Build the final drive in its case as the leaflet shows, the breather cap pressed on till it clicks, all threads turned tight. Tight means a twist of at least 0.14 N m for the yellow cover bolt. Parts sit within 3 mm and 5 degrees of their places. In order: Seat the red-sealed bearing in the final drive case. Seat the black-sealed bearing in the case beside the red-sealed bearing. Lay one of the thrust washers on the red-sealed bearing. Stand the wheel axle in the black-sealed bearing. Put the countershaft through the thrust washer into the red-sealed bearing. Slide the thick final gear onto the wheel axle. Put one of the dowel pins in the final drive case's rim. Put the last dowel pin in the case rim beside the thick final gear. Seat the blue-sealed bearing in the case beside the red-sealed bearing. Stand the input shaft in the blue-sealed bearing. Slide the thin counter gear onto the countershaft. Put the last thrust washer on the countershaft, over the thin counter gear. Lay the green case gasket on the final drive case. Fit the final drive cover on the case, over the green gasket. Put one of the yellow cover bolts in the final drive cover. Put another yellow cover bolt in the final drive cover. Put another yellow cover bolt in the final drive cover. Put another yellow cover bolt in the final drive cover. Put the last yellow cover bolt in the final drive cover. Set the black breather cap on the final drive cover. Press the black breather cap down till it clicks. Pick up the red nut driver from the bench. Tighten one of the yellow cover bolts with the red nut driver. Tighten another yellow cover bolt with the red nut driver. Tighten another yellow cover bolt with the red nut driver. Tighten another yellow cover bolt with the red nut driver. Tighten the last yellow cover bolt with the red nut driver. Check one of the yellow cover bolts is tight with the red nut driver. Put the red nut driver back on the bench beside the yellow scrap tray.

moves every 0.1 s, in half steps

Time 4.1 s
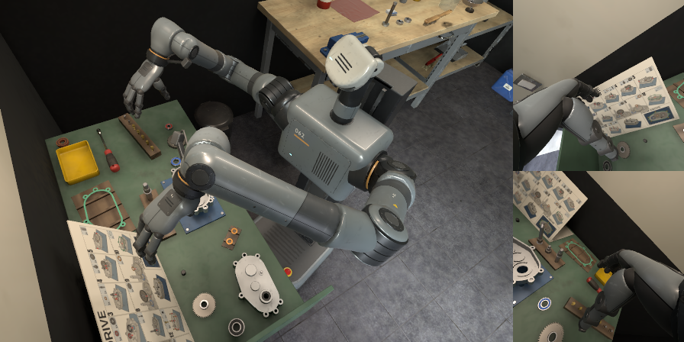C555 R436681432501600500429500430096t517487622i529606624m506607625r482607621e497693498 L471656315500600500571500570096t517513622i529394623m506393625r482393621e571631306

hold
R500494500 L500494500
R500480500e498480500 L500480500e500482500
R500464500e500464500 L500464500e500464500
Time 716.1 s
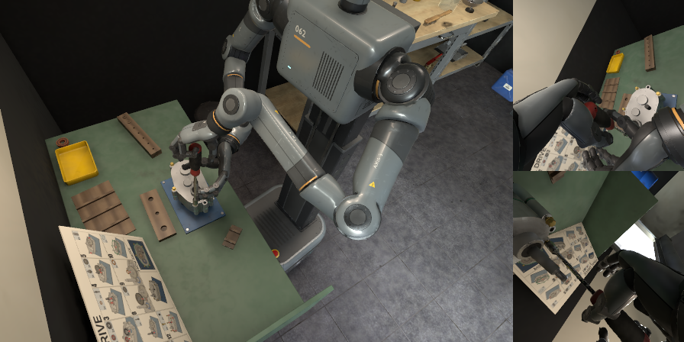C555 R477685364413501450549515414080t516498623i528595625m506595624r483595621e501669495 L479671375497598482599501487062t517493623i527414625m506414624r487460567e570645322

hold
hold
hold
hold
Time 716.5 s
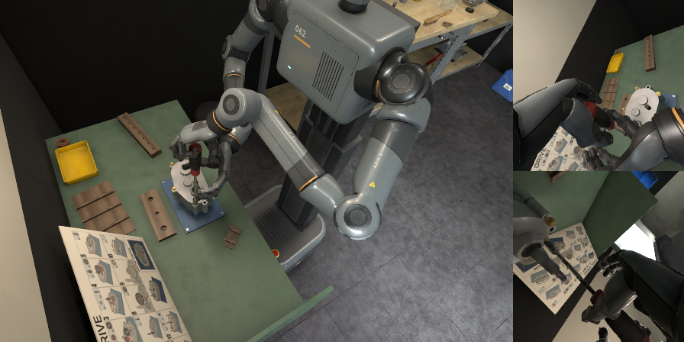C555 R477685364413501451549515414080t516498623i528595625m506595624r483595621e501669495 L479671375497598482599501487062t517493623i527414625m506414624r487460567e570645322

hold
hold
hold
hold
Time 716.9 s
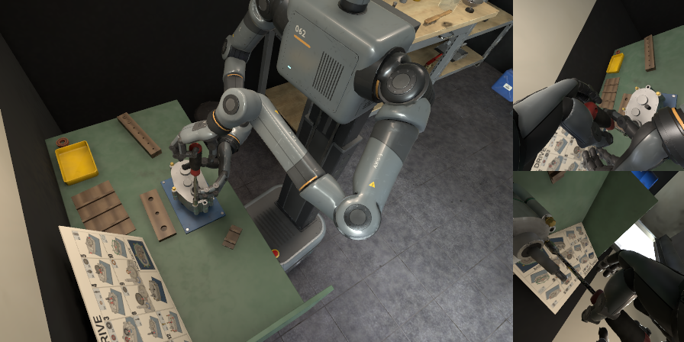C555 R477685364413501451549515414080t516498623i528595625m506595624r483595621e501669495 L479671375497598482599501487062t517493623i527414625m506414624r487460567e570645322

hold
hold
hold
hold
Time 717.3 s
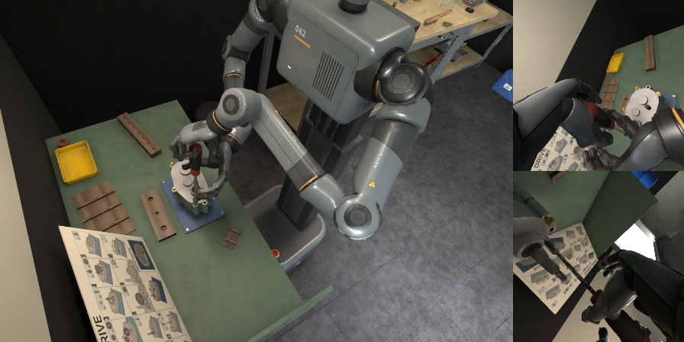C555 R477685364413501450549515414080t516498623i528595625m506595624r483595621e501669495 L479671375497598482599501487062t517493623i527414625m506414624r487460567e570645322

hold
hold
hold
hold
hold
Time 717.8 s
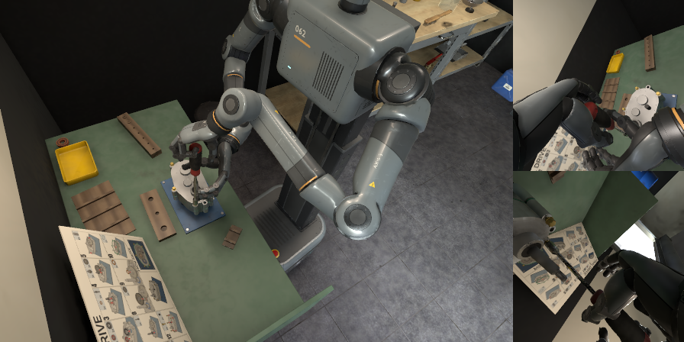C555 R477685364413501451549515414080t516498623i528595625m506595624r483595621e501669495 L479671375497598482599501487062t517493623i527414625m506414624r487460567e570645322

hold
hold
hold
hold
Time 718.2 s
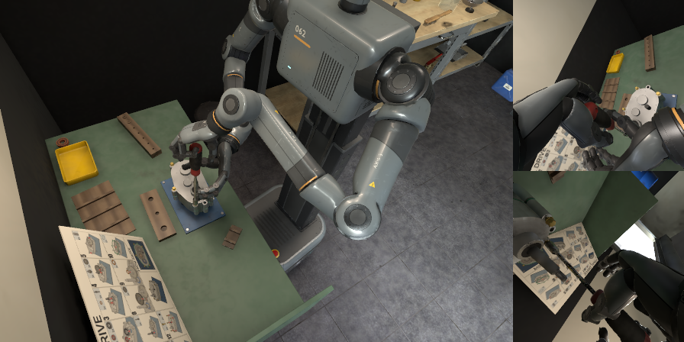C555 R477685364413501451549515414080t516498623i528595625m506595624r483595621e501669495 L479671375497598482599501487062t517493623i527414625m506414624r487460567e570645322

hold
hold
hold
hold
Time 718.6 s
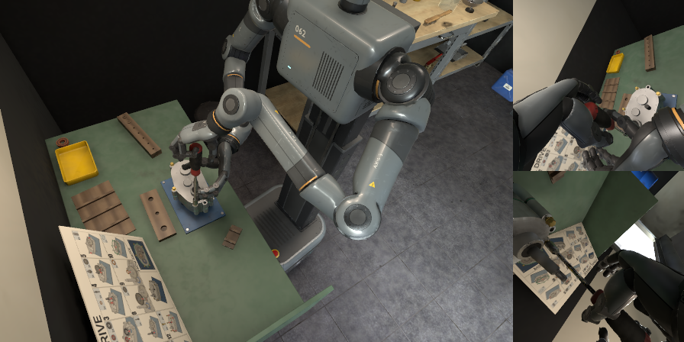C555 R477685364413501451549515414080t516498623i528595625m506595624r483595621e501669495 L479671375497598482599501487062t517493623i527414625m506414624r487460567e570645322

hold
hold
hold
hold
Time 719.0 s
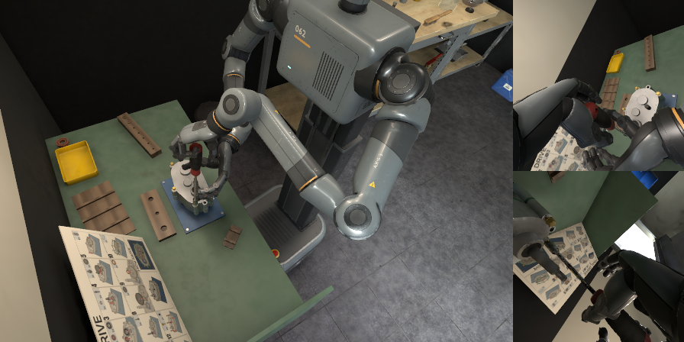C555 R477685364413501450549515414080t516498623i528595625m506595624r483595621e501669495 L479671375497598482599501487062t517493623i527414625m506414624r487460567e570645322

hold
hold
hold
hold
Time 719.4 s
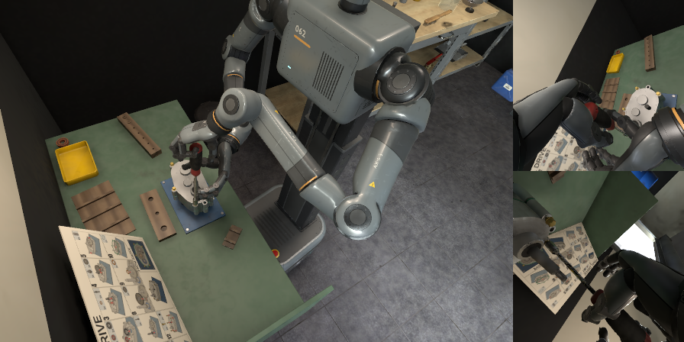C555 R477685364413501451549515414080t516498623i528595625m506595624r483595621e501669495 L479671375497598482599501487062t517493623i527414625m506414624r487460567e570645322

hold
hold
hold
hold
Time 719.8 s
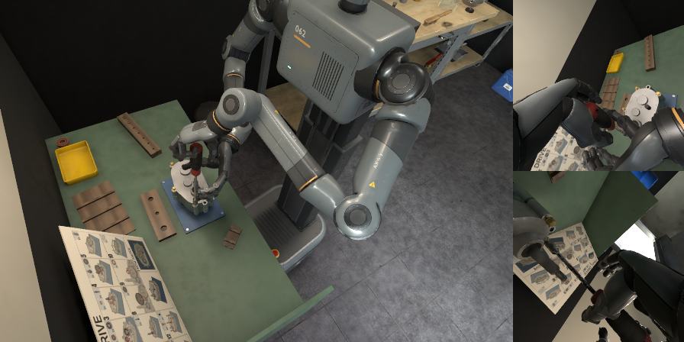C555 R477685364413501451549515414080t516498623i528595625m506595624r483595621e501669495 L479671375497598482599501487062t517493623i527414625m506414624r487460567e570645322

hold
L500500500500510498500t500496500i500502500m500502500
L500500500500522496500i500501500m500501500
L500498498498528494500t500492500i500503500m500503500r500500498
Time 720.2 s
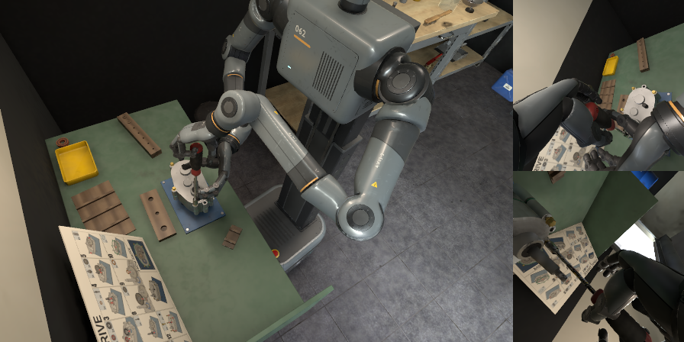C555 R477685364413501450549515414080t516498623i528595625m506595624r483595621e501669495 L479671375497598482597499477058t517490623i527415625m506415624r487460567e571644321

L500498500498530494500t500496500i500504500m500504500r500499500
L500500500500528496500t500496500i500505500m500505500r500500501
L500500500500524496500t500496500i500505500m500505500r500500501
L500498500500514498500i500505500m500505500
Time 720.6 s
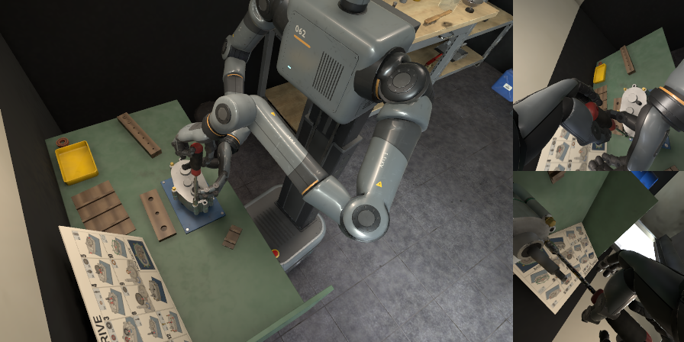C555 R477685364413501450549515414080t516498623i528595625m506595624r483595621e501669495 L479671375497598482591495458047t517484624i526421625m506421625r487460567e571640319

Lt500498500i500501500m500501500
L502500500t500494499i500504499m500503499r500500498
Lt500497500i500504500m500504500r500501500
Lt500492500i499510500m500510500r500500501
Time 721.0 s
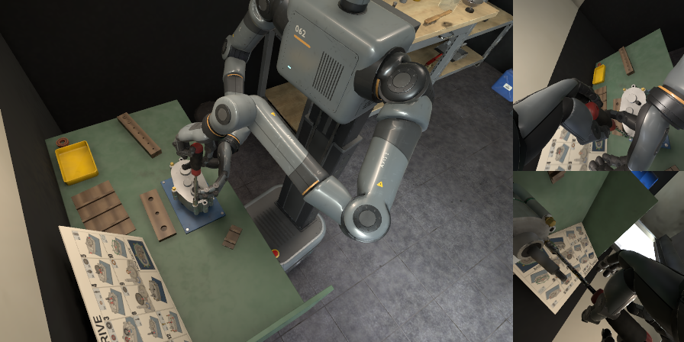C555 R477685364413501450549515414080t516498623i528595625m506595624r483595621e501669495 L479671375497598482591495458039t517480623i526425624m506424624r487460566e571640319

Lt500490501i499511501m500511501r500500501
Lt500490500i499512500m500512500
Lt500490500i499506500m500507500
Lt500495499i499508499m500507499
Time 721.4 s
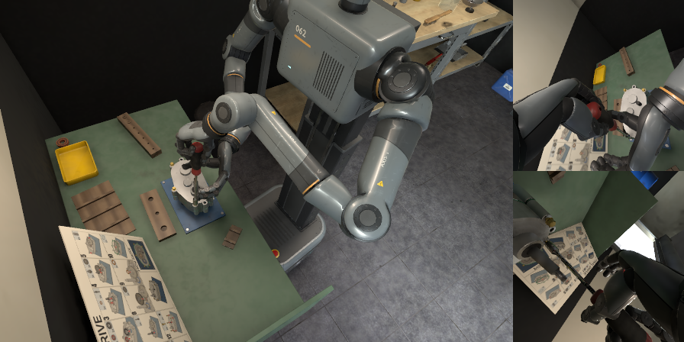C555 R478685364413500451549515414081t517498623i528595625m506595624r483595621e501669495 L479670376496598482591496458023t516474624i525433626m506435626r487460567e571640319

L500508498500500498500t501497499i500505499m500503499
Lt501491498i499509498m500506498r500500498
Lt502484496i499510497m500507497r500500497
Lt502483496m500508497
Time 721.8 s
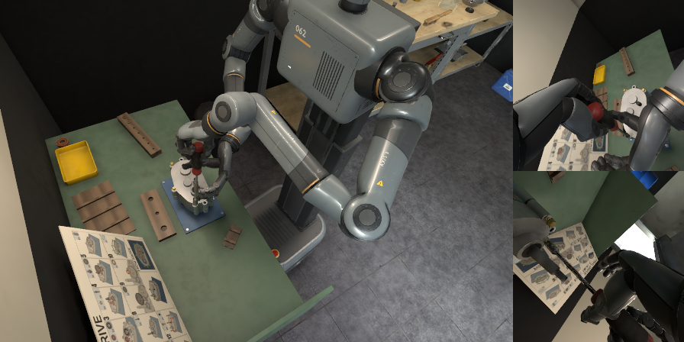C555 R478685364413500451549515414081t518497623i528595625m506595624r483595621e501669495 L479669376496598482591495458019t516473624i525435625m506439624r487460565e571639319

Lr500500497
L500512498r500500497
hold
Li499513497m500499500r500500497
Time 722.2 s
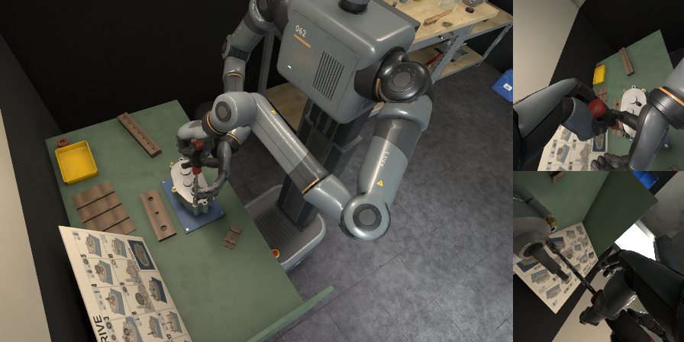C555 R477686365413500451549515414083t519495623i528595625m506595624r483595621e501669495 L479669376497598482591495458015t517470623i525433626m506445622r487460561e571640319

hold
Lr500500497
Lr500499497
hold
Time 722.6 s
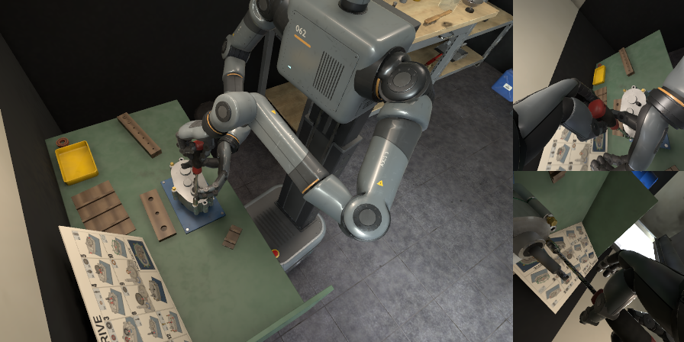C555 R477685365413500450549515414083t518495623i528595625m506595624r483595621e500669495 L479669376497598482590495458015t516470623i525433626m506444623r487459558e571640319

hold
Lr500499499
hold
Lr500498499
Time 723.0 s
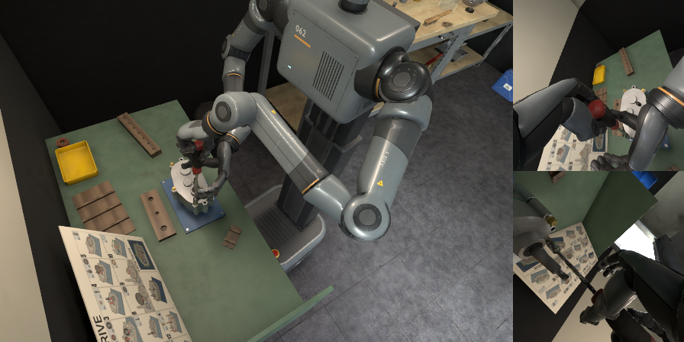C555 R477685365413500450549515414082t518496623i528595625m506595624r483595621e500669495 L479669376496598482590495458015t516470623i525433626m506444623r487458557e571639318

hold
hold
hold
hold
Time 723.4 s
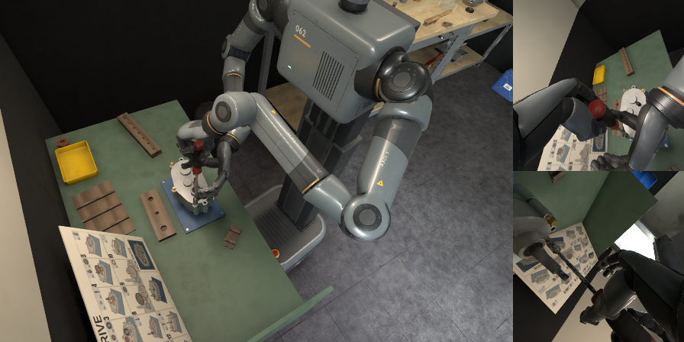C555 R477685365413500450549515414082t518496623i528595625m506595624r483595621e500669495 L479669376497598482590495458015t516470623i525433626m506444623r486457556e571639318

hold
hold
hold
hold
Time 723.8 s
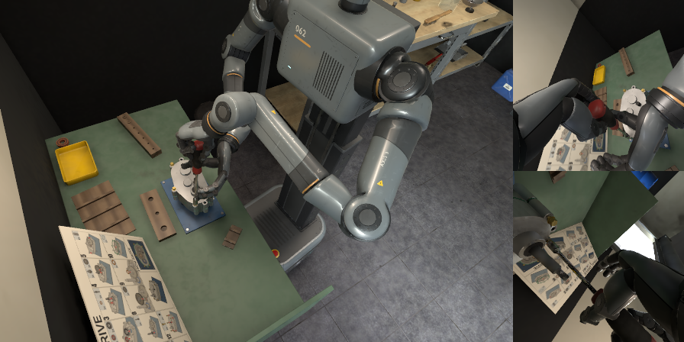C555 R477685365413500450549515414082t518496623i528595625m506595624r483595621e500669495 L479669376497598482590495458015t516470623i525433626m506444623r486457556e571639318

hold
hold
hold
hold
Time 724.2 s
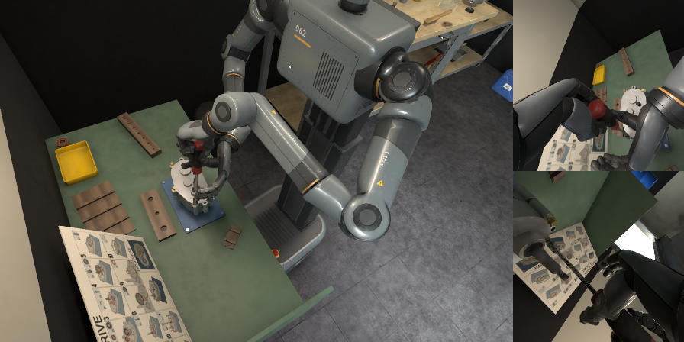C555 R477685365413500450549515414082t518496623i528595625m506595624r483595621e500669495 L479669376497598482590495458015t516470623i525433626m506444623r486457556e571640319

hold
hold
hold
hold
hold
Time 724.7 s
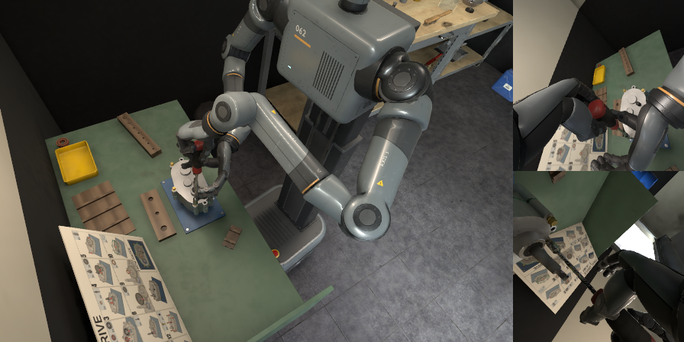C555 R477685365413500450549515414082t518496623i528595625m506595624r483595621e500669495 L479669376497598482590495458015t516470623i525433626m506444623r486457556e571639318

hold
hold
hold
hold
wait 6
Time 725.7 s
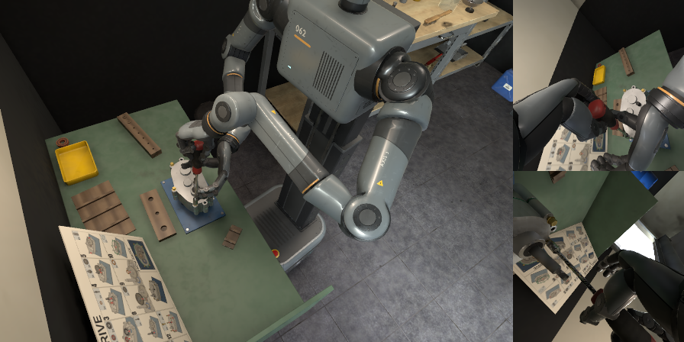C555 R477685365413500450549515414082t518496623i528595625m506595624r483595621e500669495 L479669376497598482590495458015t516470623i525433626m506444623r486457556e571639318

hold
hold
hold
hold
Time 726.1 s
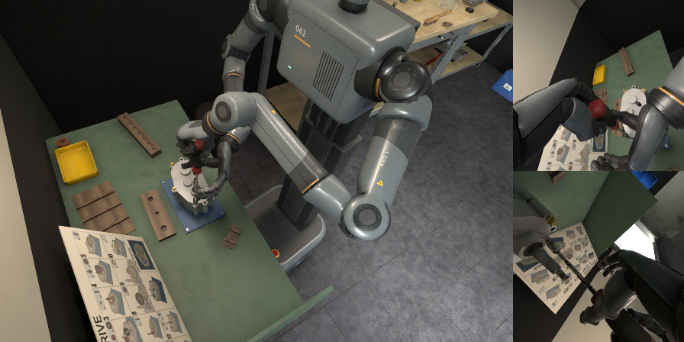C555 R477685365413500450549515414083t518496623i528595625m506595624r483595621e500669495 L479669376497598482590495458015t516470623i525433626m506444623r486457556e571640319

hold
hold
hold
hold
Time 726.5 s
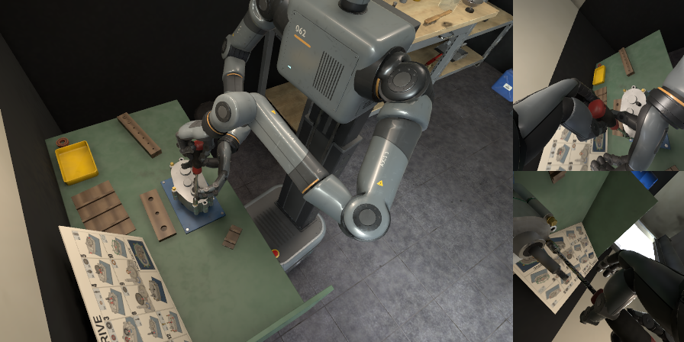C555 R477685365413500450549515414082t518496623i528595625m506595624r483595621e500669495 L479669376497598482590495458015t516470623i525433626m506444623r486457556e571640319

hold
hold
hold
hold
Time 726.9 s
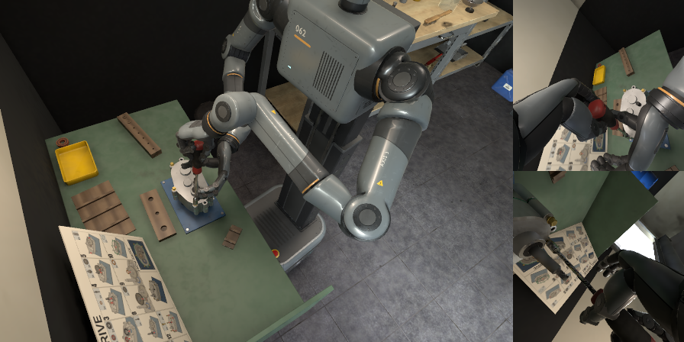C555 R477685365413500450549515414083t519496623i528595625m506595624r483595621e500669495 L479669376497598482590495458015t516470623i525433626m506444623r486457556e571639318

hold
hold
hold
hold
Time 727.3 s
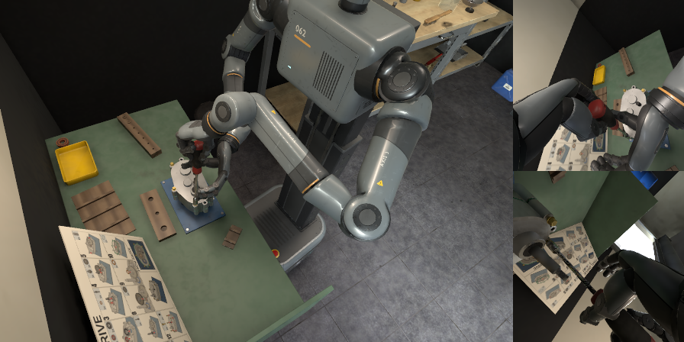C555 R477685365413500450549515414082t518496623i528595625m506595624r483595621e500669495 L479669376497598482590495458015t516470623i525433626m506444623r486457556e571639319

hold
Lt501502501i500504499m500496502r500503508
Lt501497500i499507498m500499501r500503510
Lt502491499i499509498m500502500r500502506
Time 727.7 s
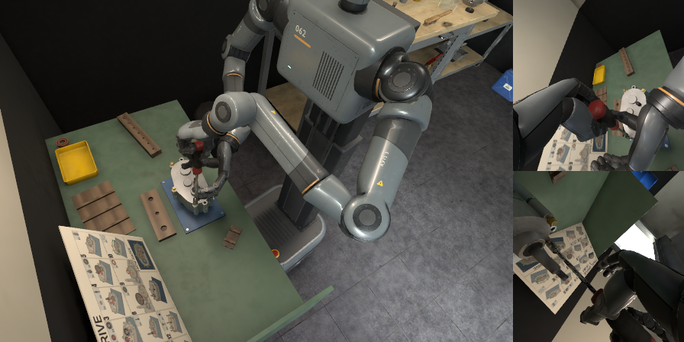C555 R477685364413500450549515414082t518496623i528595625m506595624r483595621e500669495 L479670376497598482590495458019t515473623i525434625m506442624r487460562e571640318

Lt502485496i499510497m500505498r500499498
Lr500500497
Lt502486496i499511497r500500497
Lt502488497r500500497
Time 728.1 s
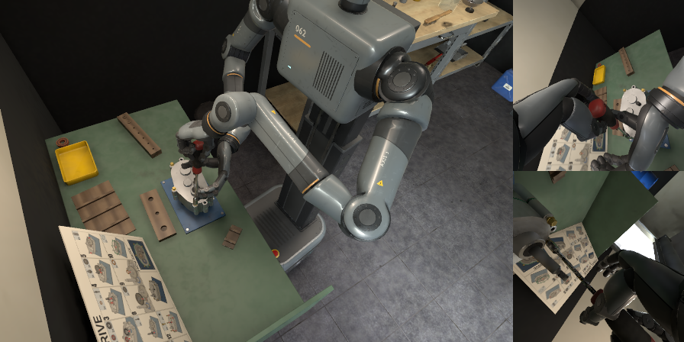C555 R477685365413500450549515414083t518495623i528595625m506595624r483595621e500669495 L479669376497598482590495458013t516469622i525432625m506447622r487459561e571639318

hold
Lr500499497
hold
hold
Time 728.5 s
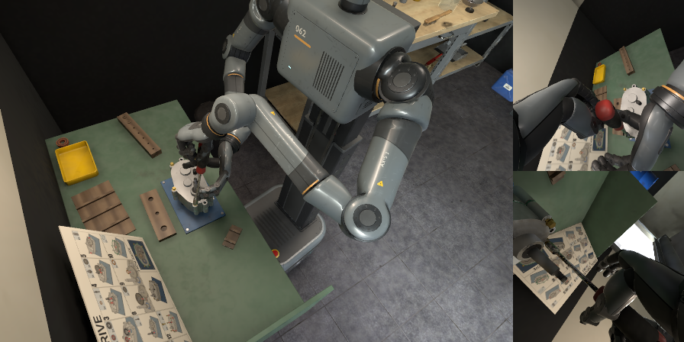C555 R478685365413500450549515414083t518495623i528595625m506595624r483595621e501669495 L479670375497598482591495458000t516460620i524443623m506447622r487458558e571640318

Lt502498500i500502500r500499499
hold
Lr500499499
Lt501498500i500502500
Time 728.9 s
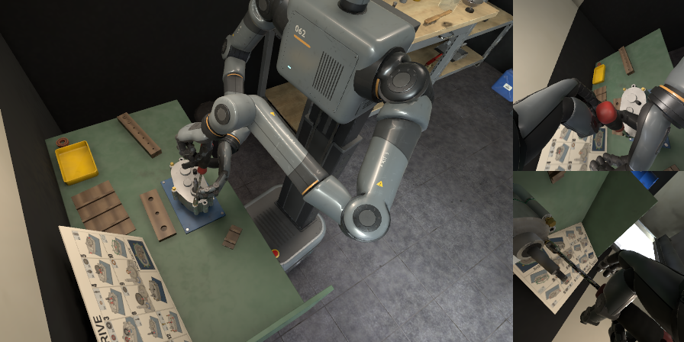C555 R478685364413500450549515414082t518496623i528595625m506595624r483595621e501669495 L479671375497598482591495458000t517458620i524445623m506447622r486457557e571640319

Lt500508504i500496502m500494503r500502507
hold
Lt500507503m500495502
Lr500500505
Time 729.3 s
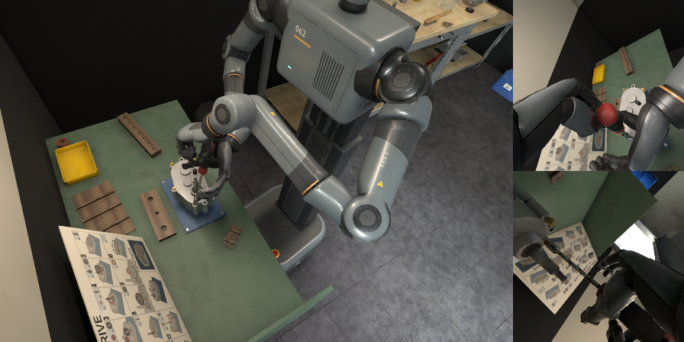C555 R478685364413500450549515414082t517497623i528595625m506595624r483595621e501669495 L479671375497598482591495458008t516466624i525441625m506441625r487459563e571640319

Li500499500
Lr500500503
hold
hold
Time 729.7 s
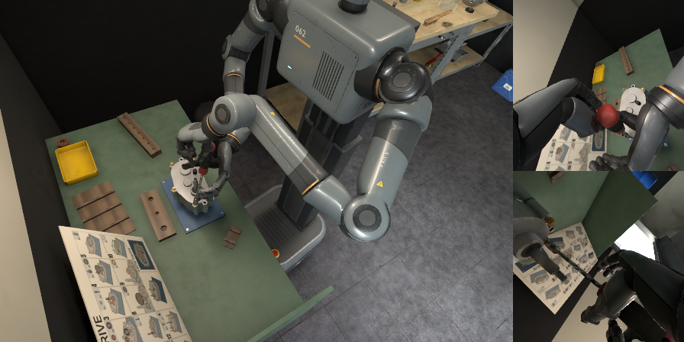C555 R478685364413500450549515414081t517497623i528595625m506595624r483595621e501669495 L479671375497598482591495458009t515466624i525440625m506441625r487459567e571640319

hold
hold
hold
hold
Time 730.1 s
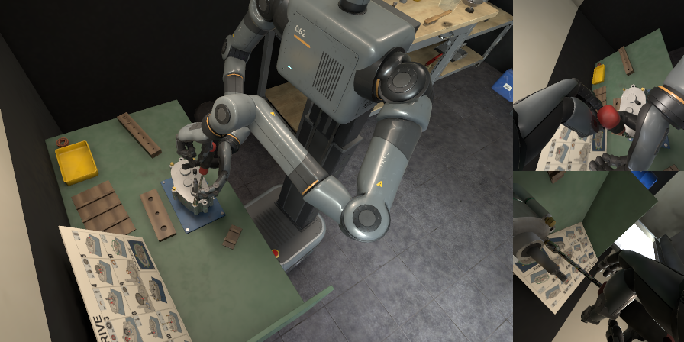C555 R477685364413500450549515414081t517498623i528595625m506595624r483595621e501669495 L479671375497598482591495458009t516466624i525440625m506441625r487459567e571640319

hold
hold
hold
hold
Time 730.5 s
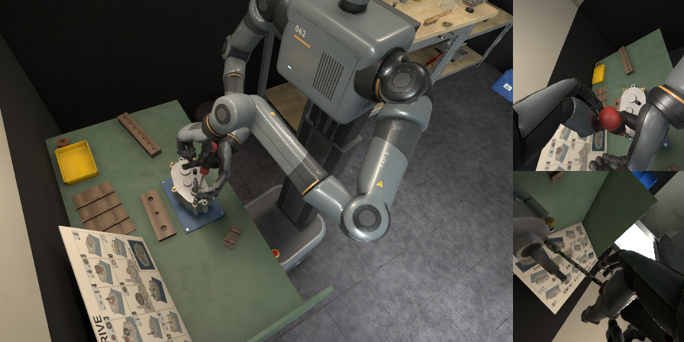C555 R477685364413500450549515414080t517498623i528595625m506595624r483595621e501669495 L479671375497598482591495458009t516466624i525440625m506441625r487459567e571640319

hold
hold
hold
hold
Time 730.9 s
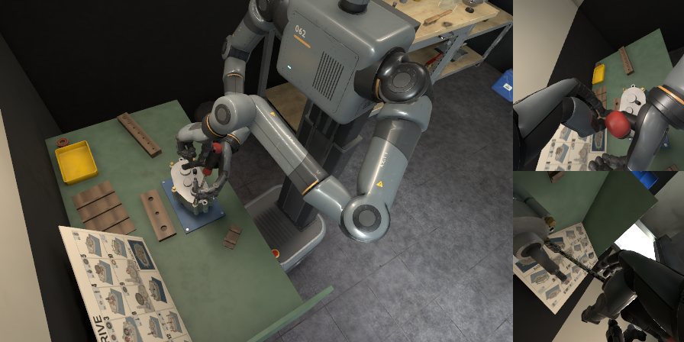C555 R477685364413501450549515414080t517498623i528595625m506595624r483595621e501669495 L479671375497598482591495458009t517466624i525440625m506441625r487459567e571640319

hold
Lt500505500i500495500m500495500
Lt500510500i501489500m500489500
Lt500515500i501485500m500484500
